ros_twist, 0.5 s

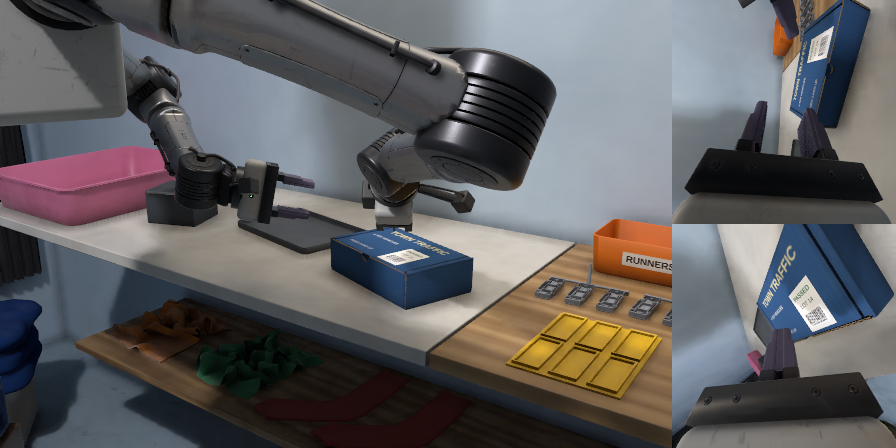R 511 -44 133, 47 58 -67, -41 -52 -74, 0. L 416 88 148, 89 -41 -20, -22 0 -97, 40. Base. Camera -91 -892 431, 48 83 -28, 86 -50 -1

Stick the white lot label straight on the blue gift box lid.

right_twist: {linear: {x: -0.011, y: -0.017, z: 0.073}, angular: {x: 0.00, y: 0.00, z: 0.00}}
right_gripper: {position: 0.040}
left_twist: {linear: {x: 0.000, y: 0.000, z: 0.000}, angular: {x: 0.00, y: 0.00, z: 0.00}}
left_gripper: {position: 0.040}
cmd_vel: {linear: {x: 0.000, y: 0.000}, angular: {z: 0.000}}
